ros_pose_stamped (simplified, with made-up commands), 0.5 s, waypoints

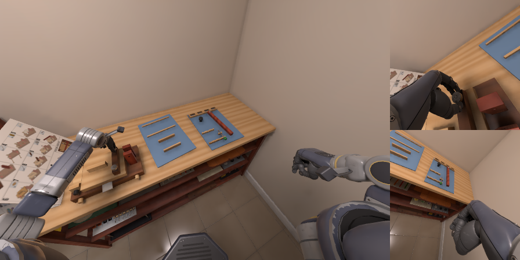R 304 -390 261, -1 0 -100, 100 1 -1, 0, tips 21 44 80, 17 48 124, 6 44 75, -10 40 66, -22 38 59. L 579 405 119, 0 0 -100, -86 -51 0, 22, tips 15 -28 124, 24 -64 126, 6 -65 126, -10 -40 66, -21 -39 59. Base. Camera 113 -7 701, 70 -6 -72, -9 -100 0
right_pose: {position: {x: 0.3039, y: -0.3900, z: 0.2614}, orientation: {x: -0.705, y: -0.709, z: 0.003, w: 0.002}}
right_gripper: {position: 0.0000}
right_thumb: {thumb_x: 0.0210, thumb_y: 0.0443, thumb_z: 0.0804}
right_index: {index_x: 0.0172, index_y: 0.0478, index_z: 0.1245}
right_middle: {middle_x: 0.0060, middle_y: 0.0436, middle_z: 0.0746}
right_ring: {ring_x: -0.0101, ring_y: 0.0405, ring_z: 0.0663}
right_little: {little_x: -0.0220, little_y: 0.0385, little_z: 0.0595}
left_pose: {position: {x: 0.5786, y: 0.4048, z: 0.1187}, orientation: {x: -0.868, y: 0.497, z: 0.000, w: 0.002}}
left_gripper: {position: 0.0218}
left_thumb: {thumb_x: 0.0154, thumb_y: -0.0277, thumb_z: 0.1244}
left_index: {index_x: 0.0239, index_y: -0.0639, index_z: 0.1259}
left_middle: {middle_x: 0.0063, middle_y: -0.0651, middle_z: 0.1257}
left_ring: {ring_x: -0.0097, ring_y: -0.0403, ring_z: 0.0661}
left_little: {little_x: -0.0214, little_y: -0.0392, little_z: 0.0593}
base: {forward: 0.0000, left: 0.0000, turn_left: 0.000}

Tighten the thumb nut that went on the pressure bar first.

right_pose: {position: {x: 0.3037, y: -0.3899, z: 0.2616}, orientation: {x: -0.705, y: -0.709, z: 0.002, w: 0.002}}
right_thumb: {thumb_x: 0.0210, thumb_y: 0.0438, thumb_z: 0.0805}
right_index: {index_x: 0.0169, index_y: 0.0475, index_z: 0.1248}
right_middle: {middle_x: 0.0058, middle_y: 0.0439, middle_z: 0.0738}
right_ring: {ring_x: -0.0102, ring_y: 0.0399, ring_z: 0.0668}
right_little: {little_x: -0.0220, little_y: 0.0385, little_z: 0.0594}
left_pose: {position: {x: 0.5784, y: 0.4046, z: 0.1184}, orientation: {x: -0.866, y: 0.500, z: 0.001, w: 0.001}}
left_gripper: {position: 0.0038}
left_thumb: {thumb_x: 0.0175, thumb_y: -0.0487, thumb_z: 0.1170}
left_index: {index_x: 0.0216, index_y: -0.0511, index_z: 0.1216}
left_middle: {middle_x: 0.0053, middle_y: -0.0545, middle_z: 0.1212}
left_ring: {ring_x: -0.0097, ring_y: -0.0403, ring_z: 0.0609}
left_little: {little_x: -0.0199, little_y: -0.0393, little_z: 0.0547}
